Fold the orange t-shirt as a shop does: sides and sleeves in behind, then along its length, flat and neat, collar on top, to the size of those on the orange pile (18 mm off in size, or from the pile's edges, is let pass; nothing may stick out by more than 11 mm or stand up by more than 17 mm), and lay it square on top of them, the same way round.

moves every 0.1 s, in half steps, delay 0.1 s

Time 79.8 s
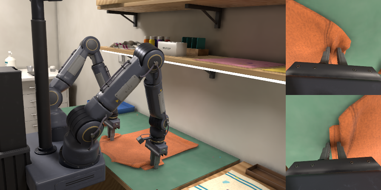C514 R520654520496600506445493583020e508524487 L462653592496600506441493581020e433523594

L499504497498500499500
R497502501
hold
hold
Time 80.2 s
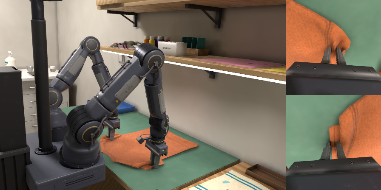C514 R520654520495600507445492583015e508524487 L462653592496600506441493581015e432523594

R498504499 L498502499
hold
L498504499
hold
hold
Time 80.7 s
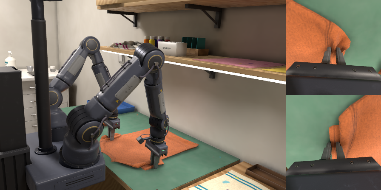C514 R520654520495600507445492583015e508524487 L462653592496600505441493581015e432523594

hold
R498502499
hold
R498504499
hold
hold
hold
hold
hold
hold
R498502499
hold
R498504499
hold
hold
hold
hold
hold
hold
R498502499
hold
R498504499
hold
hold
hold
hold
hold
hold
R498502499
hold
R498504499
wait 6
R498502499
hold
R498504499500500500495 L499504497500500500495
hold
hold
L498504499
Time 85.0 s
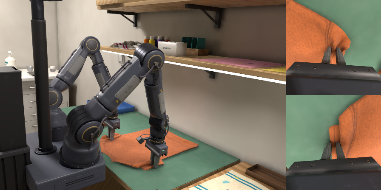C514 R520654521495600507445492583010e508524487 L462653592496600506441493580015e433523594

hold
hold
R499502497498500499497 L498504499498500499497
hold
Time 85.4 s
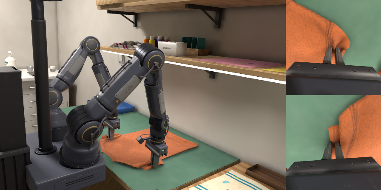C514 R520654521495600507445492583006e508524487 L462653592496600506441493580006e432523594

R499504497
hold
L498502499500500500495
hold
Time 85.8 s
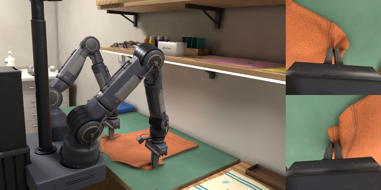C514 R520654521496600507445492583006e508524487 L462653592496600505441493580003e432523594

L498504499
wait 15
R499502497
L498504499
R499504497
hold
hold
hold
hold
hold
hold
hold
hold
hold
hold
L498502499
hold
L498504499
hold
hold
